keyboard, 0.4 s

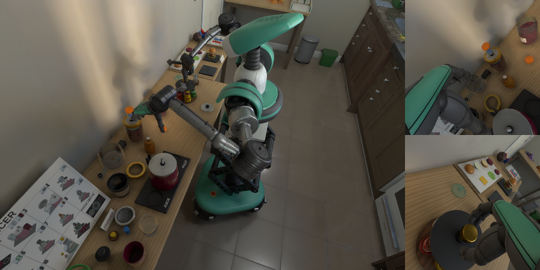R -63 854 1235, 1 100 -1, -3 1 100, 50, tips 15 15 124, 24 79 125, 6 79 125, -10 40 64, -22 40 58. L -165 641 623, 0 100 0, 79 0 -62, 96, tips 15 12 123, 21 -106 124, 4 -106 125, -13 -107 122, -28 -104 102. Base. Camera 996, 4 75 66, 100 -6 0

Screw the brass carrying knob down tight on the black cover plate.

R> s1 k1 q44 ring 0 -1 1 little 1 -1 2
